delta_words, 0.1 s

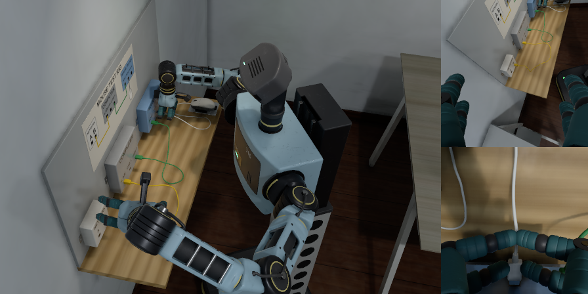R -178 1275 1406, -4 100 2, -17 1 -99, 0, tips 19 -4 109, 19 7 109, -19 14 108, -19 -13 108. L -169 828 608, -30 67 67, 95 29 14, 112, tips 19 66 131, 19 -66 131, -19 -66 131, -19 66 131. Base. Camera 1338, 2 72 70, 100 -3 0

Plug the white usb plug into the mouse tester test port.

R left 3 down 2 tipaway 0t500509494i500487491m500491494r500509494 L right 0 tipaway 0 B500500500
